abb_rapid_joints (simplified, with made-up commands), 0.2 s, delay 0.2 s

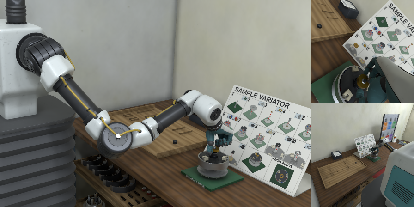R joints 22 42 90 54 -75 -21, 523 -437 99, 2 0 -100, 93 36 2, 24, tips 16 20 106, 17 74 107, 7 43 74, -10 40 66, -21 39 59. Torso joints 398. Base. Camera -521 -1460 761, 57 76 -32, 81 -59 4
MoveAbsJ [21.8,41.7,89.5,54.2,-74.7,-20.9], v10, fine, tool0;
g_MoveTo 23.6;
Set_thumb [16.1,19.9,106.2];
Set_index [16.5,73.9,107.1];
Set_middle [6.5,43.1,73.7];
Set_ring [-9.6,40.1,65.8];
Set_little [-21.2,38.7,59.4];
Set_torso [398.4];
Set_base [0.0,0.0,0.0];

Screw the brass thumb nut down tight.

MoveAbsJ [40.1,38.3,64.8,67.2,-94.8,-66.6], v500, fine, tool0;
g_MoveTo 16.7;
Set_thumb [17.0,23.3,106.2];
Set_index [17.3,66.3,107.1];
Set_middle [6.5,43.8,73.1];
Set_ring [-9.6,40.1,66.0];
Set_little [-21.0,38.7,59.5];
